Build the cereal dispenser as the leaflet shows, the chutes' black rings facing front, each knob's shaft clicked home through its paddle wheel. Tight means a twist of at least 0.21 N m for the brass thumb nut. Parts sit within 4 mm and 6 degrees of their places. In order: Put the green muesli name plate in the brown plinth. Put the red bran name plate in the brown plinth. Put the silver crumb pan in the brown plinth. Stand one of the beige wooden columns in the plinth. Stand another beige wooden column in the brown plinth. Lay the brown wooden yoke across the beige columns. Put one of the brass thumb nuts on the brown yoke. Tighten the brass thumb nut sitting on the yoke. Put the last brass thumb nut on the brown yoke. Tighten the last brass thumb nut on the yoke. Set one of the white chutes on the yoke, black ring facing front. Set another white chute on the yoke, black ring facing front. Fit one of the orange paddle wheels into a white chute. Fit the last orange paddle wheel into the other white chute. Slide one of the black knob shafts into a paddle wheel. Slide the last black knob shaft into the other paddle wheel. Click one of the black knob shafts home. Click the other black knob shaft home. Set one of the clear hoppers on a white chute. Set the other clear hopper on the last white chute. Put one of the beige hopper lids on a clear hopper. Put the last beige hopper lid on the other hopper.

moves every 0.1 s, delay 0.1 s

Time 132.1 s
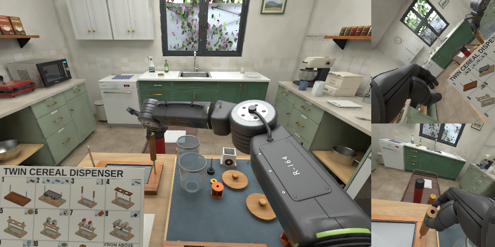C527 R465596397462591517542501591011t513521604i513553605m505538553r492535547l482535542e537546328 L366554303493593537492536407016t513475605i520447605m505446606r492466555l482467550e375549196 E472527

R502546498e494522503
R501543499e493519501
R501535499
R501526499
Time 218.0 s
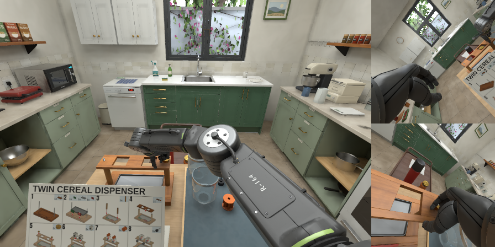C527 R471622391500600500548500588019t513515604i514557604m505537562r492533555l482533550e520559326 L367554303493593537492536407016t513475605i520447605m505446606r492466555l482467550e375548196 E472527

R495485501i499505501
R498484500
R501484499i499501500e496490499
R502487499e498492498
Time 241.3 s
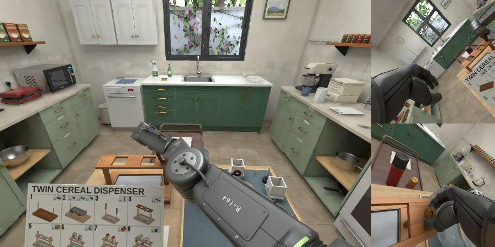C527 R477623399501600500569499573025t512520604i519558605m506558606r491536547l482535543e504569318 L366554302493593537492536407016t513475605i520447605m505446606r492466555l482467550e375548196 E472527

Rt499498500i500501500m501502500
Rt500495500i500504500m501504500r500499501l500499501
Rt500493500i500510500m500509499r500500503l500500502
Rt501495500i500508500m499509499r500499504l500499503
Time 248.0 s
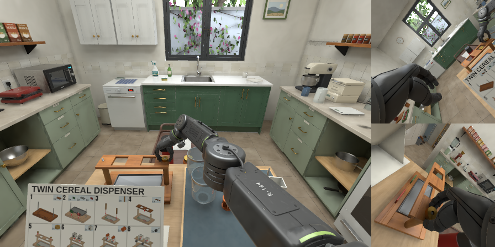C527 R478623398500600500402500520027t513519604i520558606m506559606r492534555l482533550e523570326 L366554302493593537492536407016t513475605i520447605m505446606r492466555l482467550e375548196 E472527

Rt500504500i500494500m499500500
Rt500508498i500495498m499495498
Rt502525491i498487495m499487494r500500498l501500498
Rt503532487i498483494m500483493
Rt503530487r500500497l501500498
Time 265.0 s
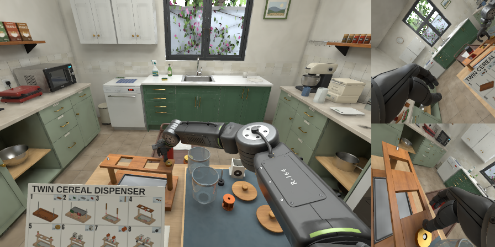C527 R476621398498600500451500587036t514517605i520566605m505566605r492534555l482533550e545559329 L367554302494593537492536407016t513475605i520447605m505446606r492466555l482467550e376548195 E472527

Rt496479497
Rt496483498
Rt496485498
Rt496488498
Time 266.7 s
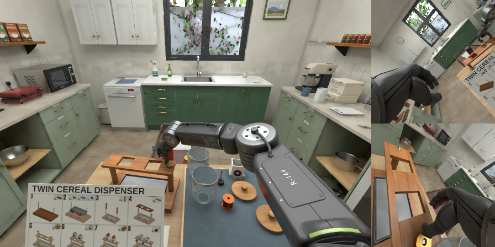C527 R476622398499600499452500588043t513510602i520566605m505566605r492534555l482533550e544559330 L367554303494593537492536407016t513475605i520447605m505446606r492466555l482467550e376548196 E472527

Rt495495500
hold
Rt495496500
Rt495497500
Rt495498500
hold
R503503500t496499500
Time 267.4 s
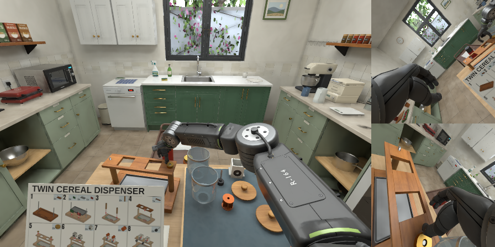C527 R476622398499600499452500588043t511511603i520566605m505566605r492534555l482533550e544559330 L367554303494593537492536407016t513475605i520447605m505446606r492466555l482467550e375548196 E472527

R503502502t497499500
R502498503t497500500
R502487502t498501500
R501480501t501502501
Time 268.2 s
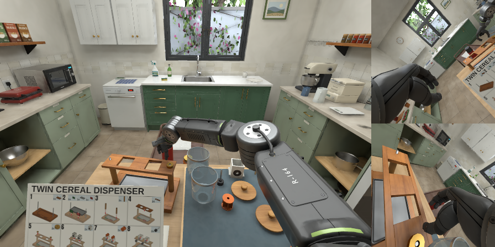C527 R476617399499600499451500587040t512513604i520566605m505566605r492534555l482533550e543558330 L366554302493593537492536407016t513475605i520447605m505446606r492466555l482467550e375548196 E472527

hold
hold
R507500492
R511500485
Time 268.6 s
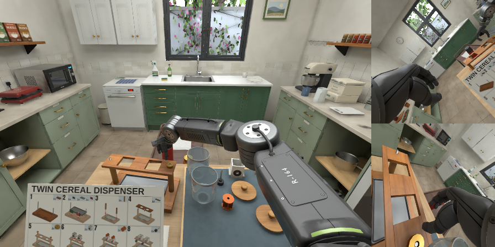C527 R476617399500600499451500587040t512513605i520566605m505566605r492534555l482533550e544557330 L366554302493593537492536407016t513475605i520447605m505446606r492466555l482467550e375548196 E472527

R515500480
R517500478
R517501477e525493497
R516501478500500500500e523491496
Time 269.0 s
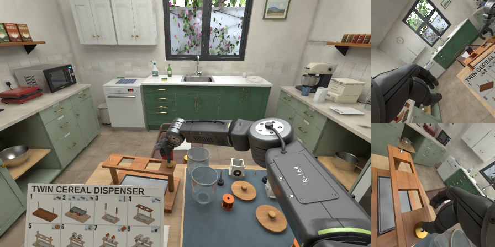C527 R481617392500600500451500587040t512513605i520566605m505566605r492534555l482533550e552555329 L366554302493593537492536407016t513475605i520447605m505446606r492466555l482467550e375548196 E472527

R512500483
hold
hold
hold
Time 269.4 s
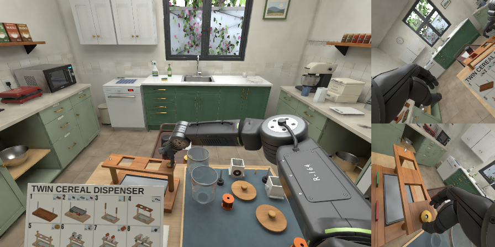C527 R483617388500600500451500587040t512513605i520566605m505566605r492534555l482533550e557553329 L366554303493593537492536407016t513475605i520447605m505446606r492466555l482467550e375548196 E472527

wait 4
R501500500
R500500501
hold
hold
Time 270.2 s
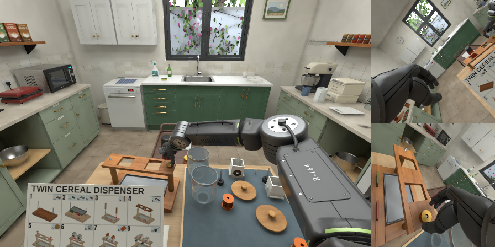C527 R483617389500600500451500587040t512513605i520566605m505566605r492534555l482533550e556553329 L366554303493593537492536407016t513475605i520447605m505446606r492466555l482467550e375548196 E472527

R501499499
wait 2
R503499498501500500500
R503500497501501500500
R503500497501506500500
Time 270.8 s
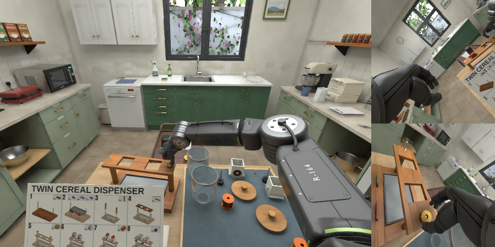C527 R484617389500600500452500587040t512513605i520566605m505566605r492534555l482533550e557553328 L366554303493593537492536407016t513475605i520447605m505446606r492466555l482467550e375548196 E472527

R502500497501512500500
R502505498500511500500
R501510499
R501513499
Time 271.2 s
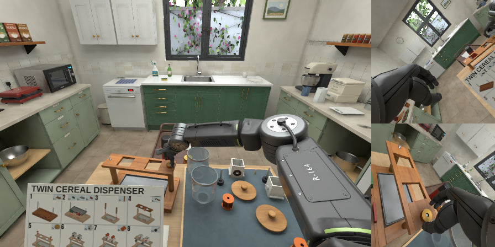C527 R484619388500600500461500592040t512513605i520566605m505566605r492534555l482533550e556553329 L366554303493593537492536407016t513475605i520447605m505446606r492466555l482467550e375548196 E472527

R501513499500502500500
R502510499
hold
hold
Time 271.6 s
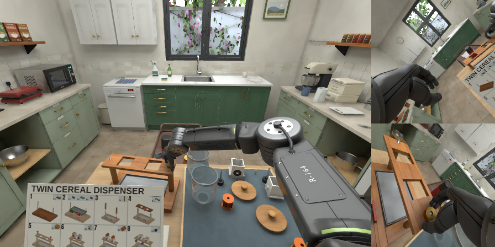C527 R484622388500600500462500593040t512513605i520566605m505566605r492534555l482533550e555555329 L366554303493593537492536407016t513475605i520447605m505446606r492466555l482467550e375548196 E472527

hold
hold
Rt500505500i500495500m500495500
hold
Rt500505500i500495500m500495500
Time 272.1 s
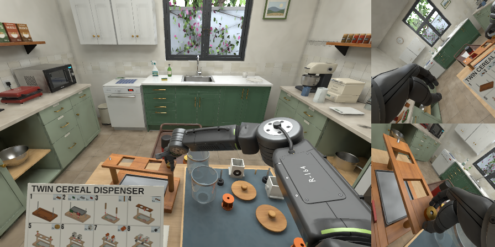C527 R484622388500600500462500593034t512516605i520562605m505563605r492534555l482533550e555555329 L366554303493593537492536407016t513475605i520447605m505446606r492466555l482467550e375548196 E472527

Rt500505500i500495500m500495500
Rt500505500i500495500m500495500
Rt500505500i500495500m500495500
Rt500502500i500499500m500499500
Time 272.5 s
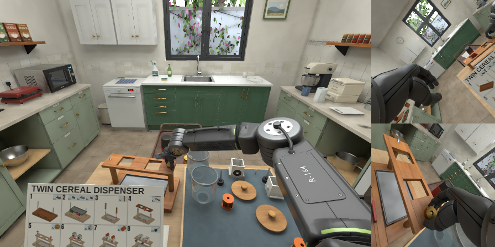C527 R484622388500600500462500593025t512520605i520558606m505558606r492534555l482533550e555555329 L366554303493593537492536407016t513475605i520447605m505446606r492466555l482467550e375548196 E472527

Rt502518495i499491498m500492497r500500499l500500499
Rt504534485i498483494m500484493r500500497l501500498
Rt506543475i497477490m499479489
Rt506542476r500500498l501500498
Rt506542476i495476490m500478489r500500498l500500498
Rr500500498l500500498
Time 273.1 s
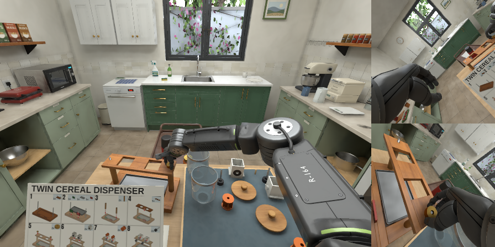C527 R484623388500600500462500593019t513523604i523555605m500554604r492534552l483533547e555555329 L366554303493593537492536407016t513475605i520447605m505446606r492466555l482467550e375548196 E472527

Rr499500498l500500498
Ri499474489m498480490r499500498
Rt504543475r500500498l500501498
R499499498
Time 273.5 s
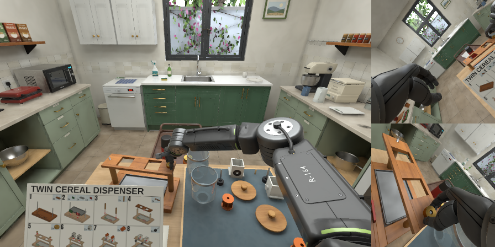C527 R484623388500600500463500593021t515522605i520557605m507555605r491534549l482533545e555555329 L366554303493593537492536407016t513475605i520447605m505446606r492466555l482467550e375548196 E472527

R498499498500501500500
R498499498500504500500t502543475i495476490r500501499l500501499
R498499498501507500500
R498499498501509500500
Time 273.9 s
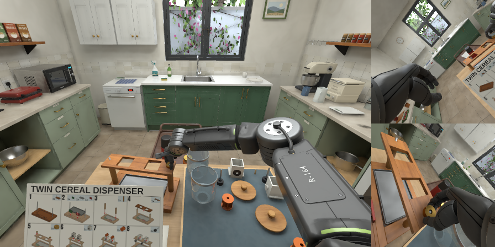C527 R484622388500600500466500594021t515522605i522556605m508555605r492535548l482534544e554555329 L366553303493593537492536407016t513475605i520447605m505446606r492466555l482467550e375548196 E472527

R498499498500510500500
R498499498500510501500r499501499l500501499
R498499498500511501500
R499499498500511500500
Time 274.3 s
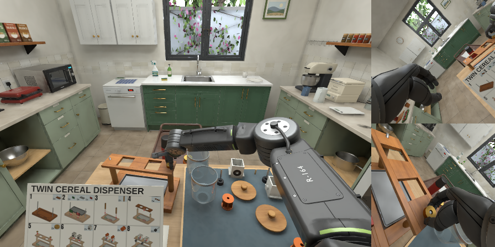C527 R484622388500600500476500597021t512522604i522556605m508556605r491535547l482535543e553555329 L366554303493593537492536407016t513475605i520447605m505446606r492466555l482467550e375548196 E472527

R499499498500511500500
R499499499500511500500e490497500
R499499499500510500500t509543475m496478489
R500499499500510500500
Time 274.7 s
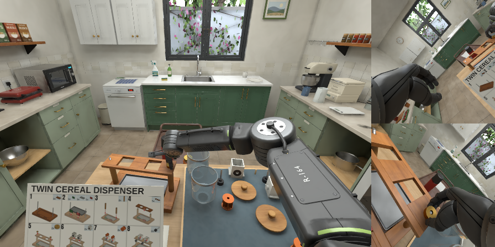C527 R484623388500600500488500599021t509522604i522555605m508556605r491536547l481535543e550555329 L366554303493593537492536407016t513475605i520447605m505446606r492466555l482467550e375548196 E472527

R500499499500511500500
R501499499500511500500
R501499499500511500500t514542475m501480490
R501499499500511500500
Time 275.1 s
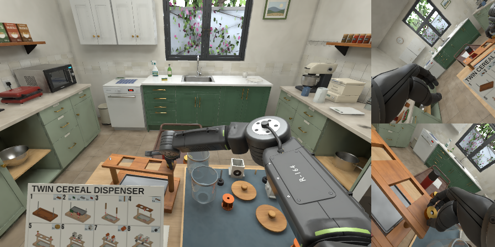C527 R484623388500600500500500600019t506523604i522555605m503555605r491536547l481535543e548555330 L366554303493593537492536407016t513475605i520447605m505446606r492466555l482467550e375548196 E472527

R501499499500510500500
R500499499500508500500
R500499499500506500500t515542475i494477490m497478489
R499499499500505500500
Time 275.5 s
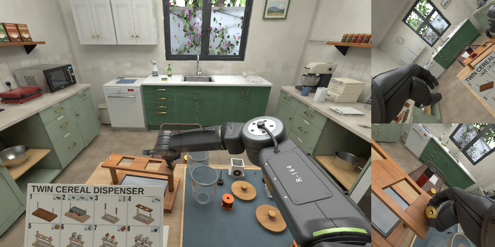C527 R484623388500600500510499599019t507523604i522555605m508556605r491536547l481535543e546555330 L366554303493593537492536407016t513475605i520447605m505446606r492466555l482467550e375548196 E472527

R500499499500504500500t517543474i497476489m498479489
R501499499500500500500t519543474m502481490
hold
Rt519544473m497479489
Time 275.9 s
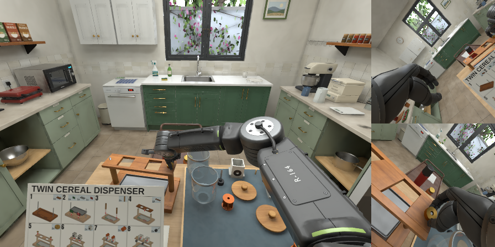C527 R484623388500600501512499599020t507522604i518555605m508555605r491536547l481535543e546555330 L366554302493593537492536407016t513475605i520447605m505446606r492466555l482467550e375548196 E472527

hold
hold
R500499499500500500500
hold
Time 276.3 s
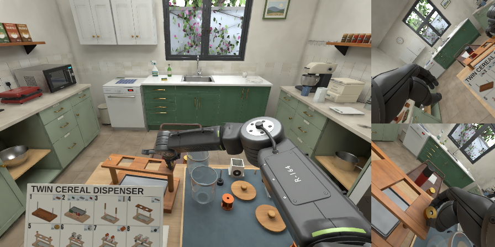C527 R484623388500600501511499599020t507522604i518556605m506555605r491536547l481535543e546555330 L366554303493593537492536407016t513475605i520447605m505446606r492466555l482467550e375548196 E472527

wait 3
Rt512528489i500486495m499488495
Rt501503500i500499500m500499500
Rt500499500i499501500m500501500
Rt500499500i499501500m500501500
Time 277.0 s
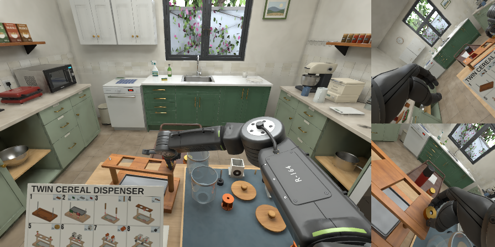C527 R484623388500600501511499599023t506521604i519557605m506556605r491536547l481535543e546555330 L366554303493593537492536407016t513475605i520447605m505446606r492466555l482467550e375548196 E472527

Rt501499500i499502500m500501500
Rt502498500i499502500m500502500
Rt504492500i500508500m500508500r500499502l500499501
Rt505491500i501509500m500512500r500498505l501498503
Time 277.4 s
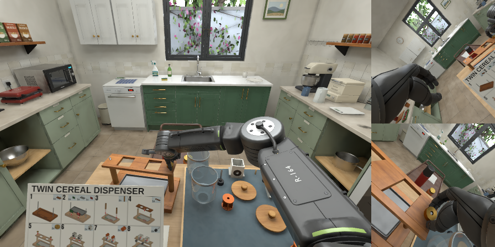C527 R484623388500600501511499599028t507518604i518560605m506559605r491536547l481535543e546555330 L366554303493593537492536407016t513475605i520447605m505446606r492466555l482467550e375548196 E472527

Rt504495500i502506500m500508500r500500504l500499503
Rt503499500i502501500m500501500r500500503l501498503
Rl501499504
Rt501501500r500500502
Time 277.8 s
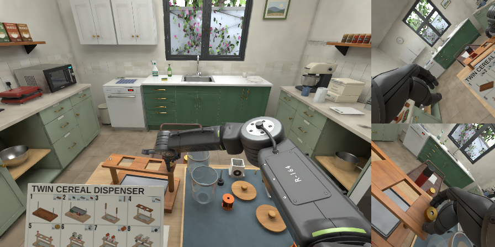C527 R484623388500600501511499599042t512512604i520567606m506567605r491535552l482533546e546555330 L366554303493593537492536407016t513475605i520447605m505446606r492466555l482467550e375548196 E472527

hold
Rr500500502l500500501
Rl500500501
hold
Rr500500501
R501493498
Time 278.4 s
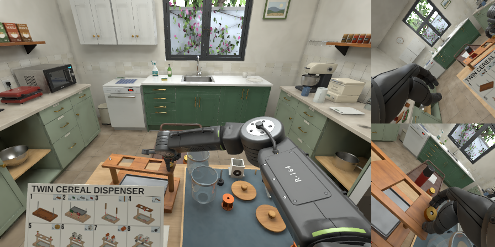C527 R484623388500600501511499599041t512512604i520566606m506566605r491534555l482533550e546555330 L366554303493593537492536407016t513475605i520447605m505446606r492466555l482467550e375548196 E472527

R501480497500499500500r500499501
R504467492500495500500
R509461483500489500500
R515462475500483500500
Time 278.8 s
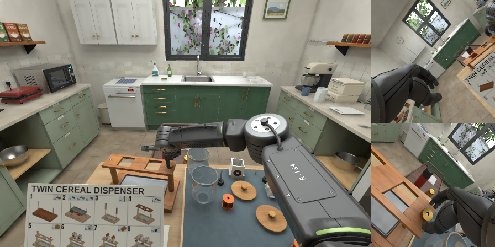C527 R485615386500600501507499600041t512512604i520566606m506566605r491534556l482533550e550551329 L367554302494593537492536407016t513475605i520447605m505446606r492466555l482467550e375548196 E472527

R519469470500479500500e544482491
R520478467500477500500
R521488466499476500500
R520494466499476500500
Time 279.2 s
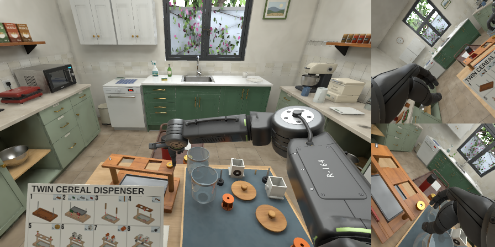C527 R490607377500600501483499599041t512512604i520566606m506566605r491534556l482533550e564547326 L366554303493593537492536407016t513475605i520447605m505446606r492466555l482467550e375548196 E472527

R520499466499476500500
R520504466500476500500
R520512466499476500500
R521523465499476500500
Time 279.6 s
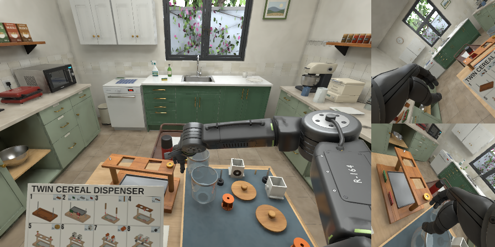C527 R496608366500600501458499591041t512512604i520566606m506566605r491534556l482533550e577549321 L366554303494593537492536407016t513475605i520447605m505446606r492466555l482467550e375548196 E472527

R521536466499476500500e532515485
R518537470499479500500
R511527480
R506514489500493501500
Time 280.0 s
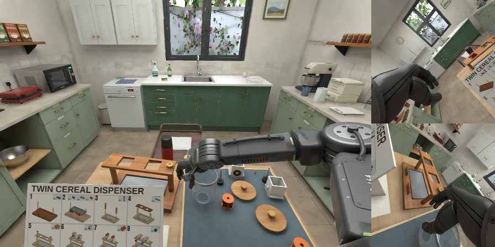C527 R501618357500600500439500579041t512512604i520566606m506566605r491534556l482533550e586553317 L366554303493593537492536407016t513475605i520447605m505446606r492466555l482467550e375548196 E472527

hold
hold
hold
hold
hold
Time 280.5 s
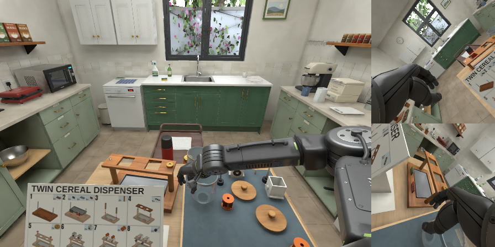C527 R502619356499600500437499577041t512512604i520566606m506566605r491534556l482533550e587554317 L366554303493593537492536407016t513475605i520447605m505446606r492466555l482467550e375548196 E472527

Rt500496501i498506501m499493498
Rt500487501i496514501m499481485
Rt500481500i495519499m499474469
Rt501482498i495516497m500480466
Rm501491475
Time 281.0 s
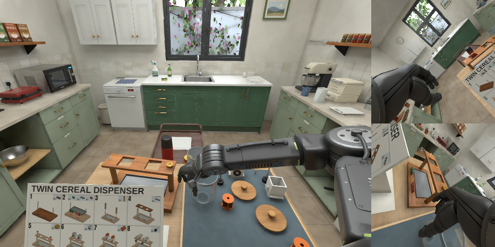C527 R502619356499600500437499577056t513494605i515586605m504539576r491534556l482533550e587554317 L366554303493593537492536407016t513475605i520447605m505446606r492466555l482467550e375548196 E472527

Rt500496499
Rm500500495
Rm500500498
B499500497
B497498488
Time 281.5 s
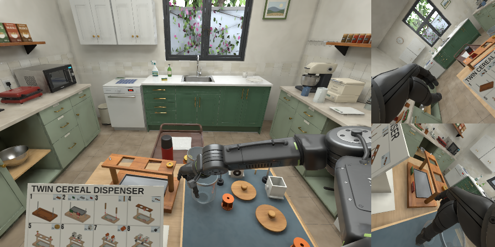C527 R502619356499600500437499577060t513490603i513589604m505537563r491534556l482533550e587554316 L366554303493593537492536407016t513475605i520447605m505446606r492466555l482467550e375548196 E472527

B493496474
B488495459
R504499499 B485493447
R504499498500500500500 B482492439
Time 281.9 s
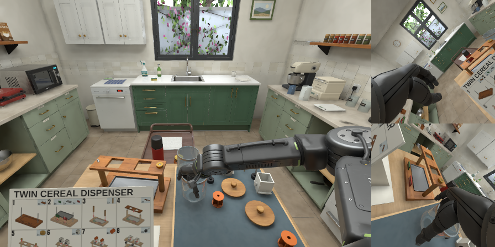C527 R502619356500600500437500577060t513490603i513589604m505536563r491534556l482533550e591554313 L367554302494593537492536407016t513475605i520447605m505446606r492466555l482467550e376548198 E472527

R502499499 B480491433
B480491429
B480491429
B481492433
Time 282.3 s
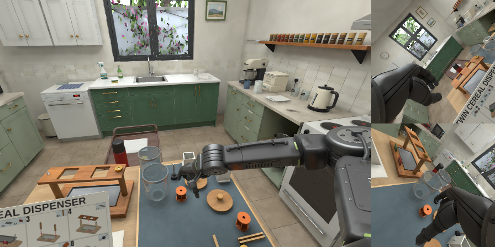C527 R502619356500600500437500577060t513490603i513589604m505536563r491534556l482533550e590554314 L366553303493593537492536407016t513475605i520447605m505446606r492466555l482467550e375548199 E472527

B482493439
B485494448
B489495460
B493496473
